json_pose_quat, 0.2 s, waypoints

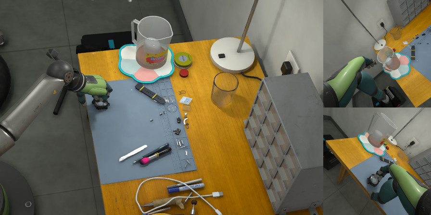R 521 27 784, 0 0 -100, 89 46 0, 43, tips 15 18 124, 23 76 126, 6 76 125, -10 40 66, -22 39 60. L 575 279 980, 0 0 -100, -100 -3 0, 96, tips 15 12 123, 21 -106 124, 4 -106 125, -13 -107 122, -28 -104 102. Camera 565 -1006 2131, 10 59 -80, 99 -5 9
{"right": {"position": [0.521, 0.027, 0.784], "rotation": [0.001, 0.518, 0.855, -0.002], "gripper": 0.043, "thumb": [0.015, 0.018, 0.124], "index": [0.023, 0.076, 0.126], "middle": [0.006, 0.076, 0.125], "ring": [-0.010, 0.040, 0.066], "little": [-0.022, 0.039, 0.060]}, "left": {"position": [0.575, 0.279, 0.980], "rotation": [0.000, 0.718, -0.696, 0.000], "gripper": 0.096, "thumb": [0.015, 0.012, 0.123], "index": [0.021, -0.106, 0.124], "middle": [0.004, -0.106, 0.125], "ring": [-0.013, -0.107, 0.122], "little": [-0.028, -0.104, 0.102]}}

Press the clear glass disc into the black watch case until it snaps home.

{"right": {"position": [0.520, 0.026, 0.776], "gripper": 0.044, "little": [-0.021, 0.039, 0.059]}}
